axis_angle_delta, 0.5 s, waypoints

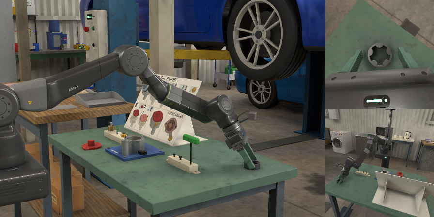R 866 -220 823, 36 -39 -85, -73 -68 0, 82. Base. Camera -172 -1338 1298, 51 84 -19, 86 -52 -1

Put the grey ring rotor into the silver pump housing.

position: 0.0 0.0 0.0; rotation: -0.13 0.10 -0.99 0.2; gripper: 2.1
base: 0.0 0.0 0.0
